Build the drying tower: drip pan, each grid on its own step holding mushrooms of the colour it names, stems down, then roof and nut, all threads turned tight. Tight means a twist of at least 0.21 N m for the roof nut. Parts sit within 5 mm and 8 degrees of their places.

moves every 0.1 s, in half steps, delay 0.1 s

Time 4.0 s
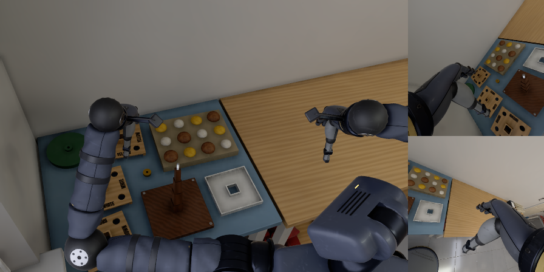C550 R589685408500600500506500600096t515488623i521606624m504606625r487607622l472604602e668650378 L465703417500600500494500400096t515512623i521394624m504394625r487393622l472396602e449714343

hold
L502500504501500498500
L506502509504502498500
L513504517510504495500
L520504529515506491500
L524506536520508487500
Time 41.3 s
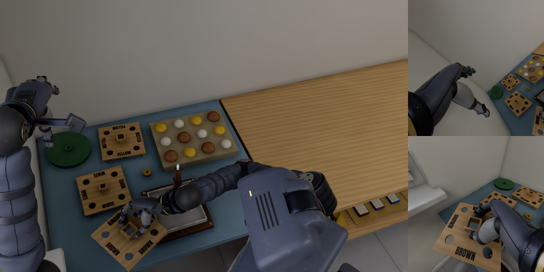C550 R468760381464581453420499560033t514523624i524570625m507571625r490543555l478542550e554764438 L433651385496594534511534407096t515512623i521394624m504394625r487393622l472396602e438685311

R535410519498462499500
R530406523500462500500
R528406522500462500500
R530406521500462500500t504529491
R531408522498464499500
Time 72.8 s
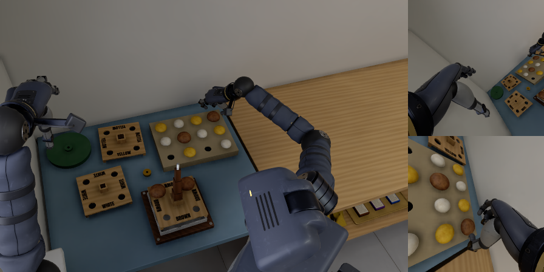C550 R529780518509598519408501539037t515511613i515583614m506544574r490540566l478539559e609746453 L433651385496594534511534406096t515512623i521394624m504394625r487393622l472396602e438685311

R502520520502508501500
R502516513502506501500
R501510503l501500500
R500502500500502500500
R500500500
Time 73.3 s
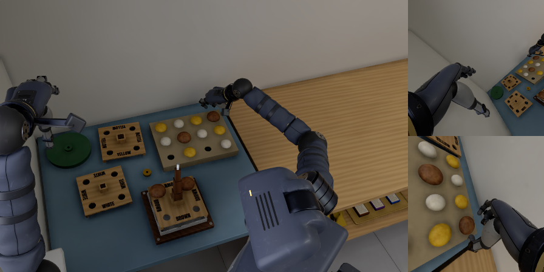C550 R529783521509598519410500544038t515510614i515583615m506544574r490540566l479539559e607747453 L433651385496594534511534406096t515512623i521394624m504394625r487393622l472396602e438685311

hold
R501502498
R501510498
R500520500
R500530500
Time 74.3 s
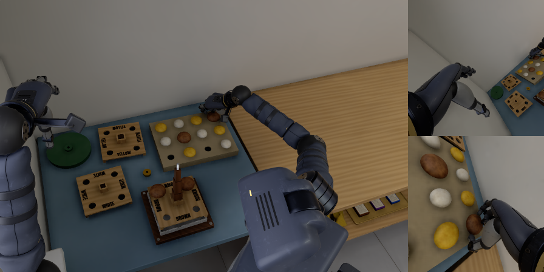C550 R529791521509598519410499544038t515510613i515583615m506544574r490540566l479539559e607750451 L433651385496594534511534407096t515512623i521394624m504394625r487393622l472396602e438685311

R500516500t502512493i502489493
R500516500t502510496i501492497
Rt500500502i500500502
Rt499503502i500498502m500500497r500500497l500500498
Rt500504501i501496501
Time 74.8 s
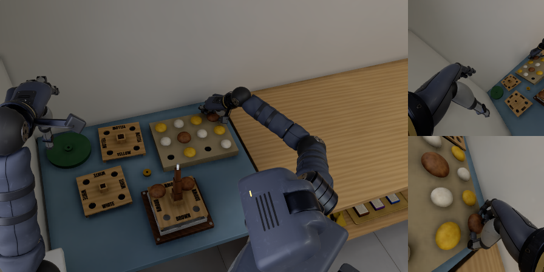C550 R529792521508598519410499544030t515516609i516578610m506544573r490540565l479539559e607750451 L433651385496594534511534407096t515512623i521394624m504394625r487393622l472396602e438685311

Rm500500497r500500497l501500497
Rt500505499i501495498m500500497r500500497
Rm500500497l501501498
Rm500500497r500500497l500500498
hold
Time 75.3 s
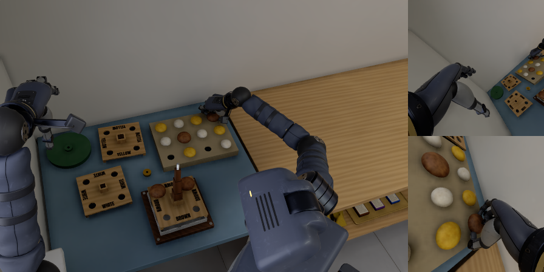C550 R529793521509598519410500544029t515517609i516577609m506544567r490540560l479539554e607750451 L433651385496594534511534407096t515512623i521394624m504394625r487393622l472396602e438685311

R500506500t501505499i501495499m500500497r500501497l500500498
R500500500
R500490500
R500472500m500501498r500501498l500501498
R501454498
R500446493500496500500
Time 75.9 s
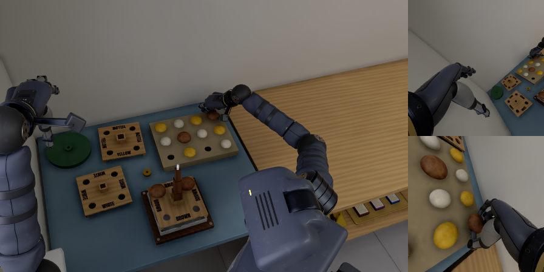C550 R529788521509598519410500544029t516517608i516577609m506545564r490542557l478541552e608748452 L433651385496594533511534406096t515512623i521394624m504394625r487393622l472396602e438685311

R497448482500492500500m500500499r499501499l500501499
R496460465500486500500
R493474446500478500500
R491484428500470500500
R490490414498466499500
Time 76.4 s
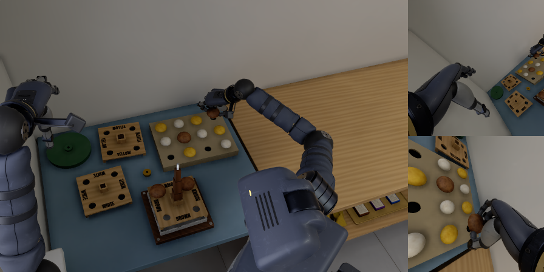C550 R528778509506598521404500528028t516517608i516577609m506545563r490542556l478542551e614744452 L433651385496594533511534406096t515512623i521394624m504394625r487393622l472396602e438685311

R489492411498464499500
R489492411499462502500
R488490410499462502500
R487488412498464499500
R488486413498464499500
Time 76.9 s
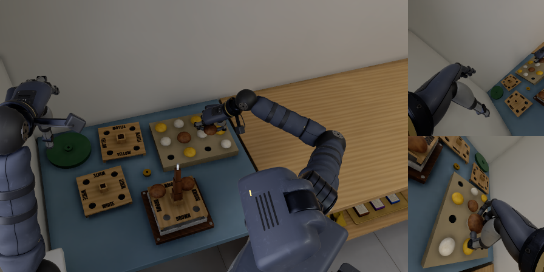C550 R524775484499598522400500493028t516517608i516577609m506545563r490542556l478542551e621741450 L433651385496594534511534406096t515512623i521394624m504394625r487393622l472396602e438685311

R489484411497462501500
R489484411497462501500
R488484413500464500500
R488486413500464500500
R488490413498464499500
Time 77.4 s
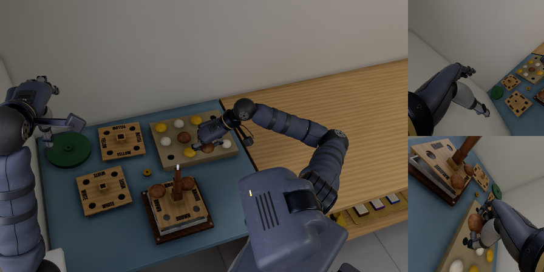C550 R521771460492598520409500459028t516517608i516577609m506545563r490542556l478542551e621740450 L433651385496594534511534406096t515512623i521394624m504394625r487393622l472396602e438685311

R487492412497464501500
R487496412497462501500
R488500413500462500500
R489502411500464500500
R488502410498464499500
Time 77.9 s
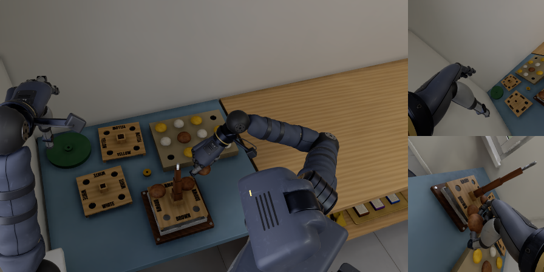C550 R517770436485598515428500430028t516517608i516577609m506545563r490542556l478542551e614746451 L433651385496594533511534406096t515512623i521394624m504394625r487393622l472396602e438685311

R487502412498464499500
R487502414500464500500
R490506421499466502500
R492510434497472501500
R495514452498480499500
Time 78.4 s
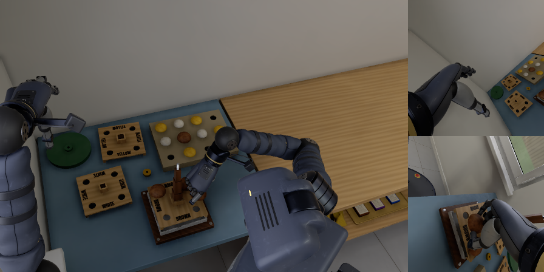C550 R514772413481598510454500411028t516517608i516577609m506545563r490542556l478542551e601755450 L433651385496594534511534406096t515512623i521394624m504394625r487393622l472396602e438685311

R496516472500490500500
R498516487500496500500
R499514497
R500508500
hold
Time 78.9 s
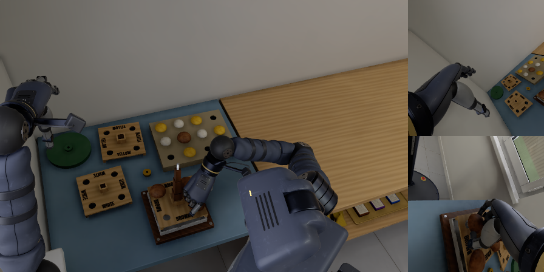C550 R513776409481598509458500409028t516517608i516577609m506545563r490542556l478542551e599757449 L433651385496594534511534406096t515512623i521394624m504394625r487393622l472396602e438685311

hold
R501506498
R504514498499500502500
R504520498
R501524498
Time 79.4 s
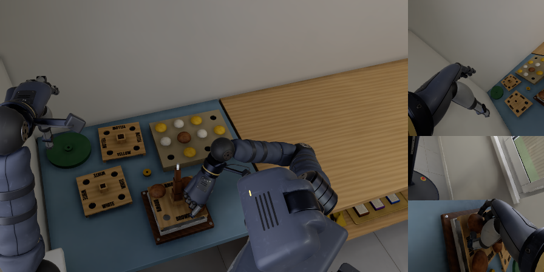C550 R513778409481598508459499409028t516517608i516577609m506545563r490542556l478542551e601758448 L433651385496594534511534406096t515512623i521394624m504394625r487393622l472396602e438685311

R500524500
R499516502
R499508502
hold
hold
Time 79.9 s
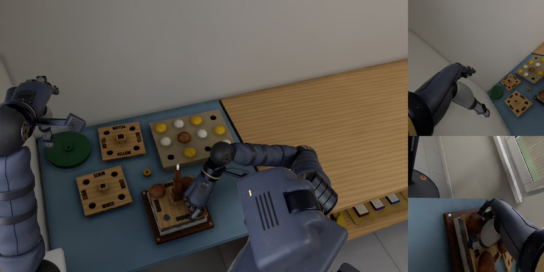C550 R513782409481598508459499409028t516517608i516577609m506545563r490542556l478542551e602759447 L433651385496594534511534406096t515512623i521394624m504394625r487393622l472396602e438685311

hold
R500496500t500502499i500498499
R500492500t500501500i500499500
R500488500t500499502i500501503
R500488500t500497505i500503505
R500488500t499498504i500502505
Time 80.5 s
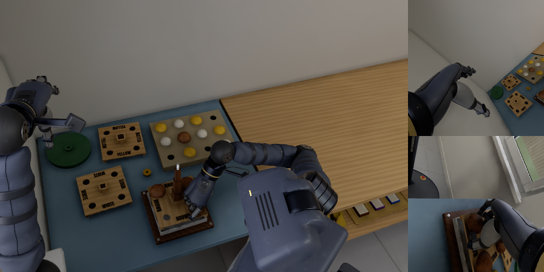C550 R513780409481598508458499409032t516515611i516579612m506545563r490542556l478542551e601758448 L433651385496594534511534406096t515512623i521394624m504394625r487393622l472396602e438685311

R501484498i500502503m500500501r500500501l500500501
R501470498t500498501i500502501m500499505r500500503l500499504
R502458501t500497501i499502500m500498507r500499504l500499503
R504452512t500497501i499502500m500499507r500498507l501498505
R510452525m500500506l500500503
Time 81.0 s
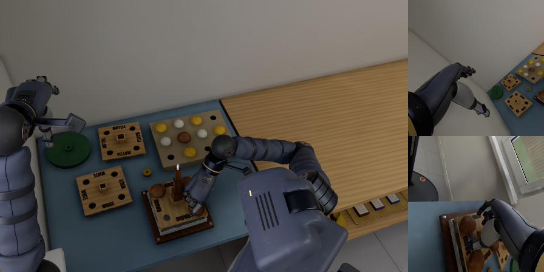C550 R514771410480598508459499409036t515512614i515582615m506543570r490541561l478540555e599755450 L433651385496594534511534406096t515512623i521394624m504394625r487393622l472396602e438685311

R517464544r500501503l500500503
R525478565t500499500m500500503r500500502l501500502
R531488583l501500501e550468503
R532496593l501500501e548470499
R519504594501502498500r500500501
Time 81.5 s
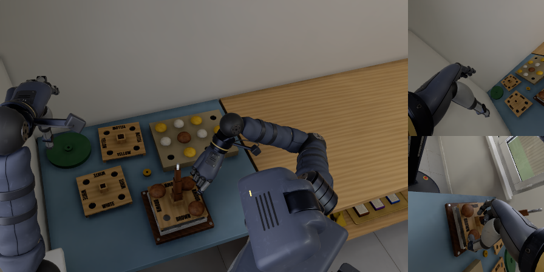C550 R521765429480598508459499409038t515510614i515583615m506543574r490540565l479540558e610747452 L433651385496594534511534406096t515512623i521394624m504394625r487393622l472396602e438685311

R505512595l500499501
R484520594
R469524591
R462528592
R460530591
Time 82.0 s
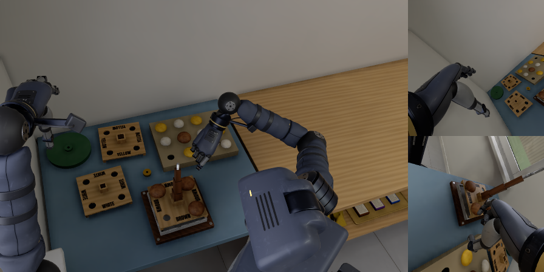C550 R516771455481598508458499409038t515510614i515583615m506543574r490540566l478539559e603748454 L433651385496594534511534406096t515512623i521394624m504394625r487393622l472396602e438685311

R458530590502502501500
R458530590
R458530590503502499500
R458530590
R461526582
